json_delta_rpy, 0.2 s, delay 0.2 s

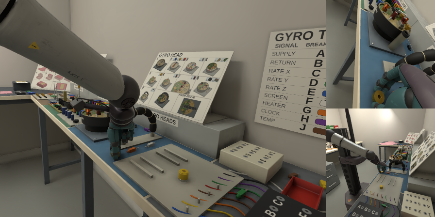R 453 -140 817, 0 0 -100, 55 83 0, 16, tips 15 29 124, 24 60 126, 6 61 125, -10 42 56, -22 41 51. Base. Camera 165 -587 1081, 72 66 -21, 68 -73 7

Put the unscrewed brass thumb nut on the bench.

{"arm": {"grip": 0.30, "thumb": {"thumb_x": -0.2, "thumb_y": -4.6, "thumb_z": 0.1}, "index": {"index_x": -0.8, "index_y": 6.6, "index_z": -0.1}, "middle": {"middle_x": 0.0, "middle_y": 5.5, "middle_z": -0.1}, "ring": {"ring_x": 0.1, "ring_y": -0.5, "ring_z": 1.7}}}
